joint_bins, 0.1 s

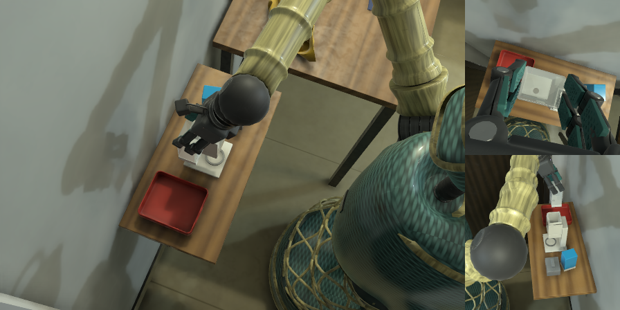R joints 140 23 78 112 110 80 85, 590 75 299, 44 0 -90, 0 -100 0, 55. Torso joints 414. Camera 402 462 1193, 9 -38 -92, -93 -35 5

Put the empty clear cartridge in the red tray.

125 122 125 128 124 123 134 92 128
